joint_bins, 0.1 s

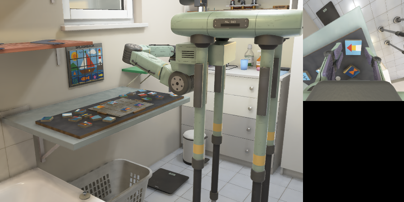R joints 11 106 91 100 -106 -86 16, 471 -449 55, 0 0 -100, -81 59 0, 60. Torso joints 617. Base. Camera -276 1239 490, 46 -85 -26, -88 -47 -2

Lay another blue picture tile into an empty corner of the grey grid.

129 126 130 128 130 129 130 127 128 128 128 128
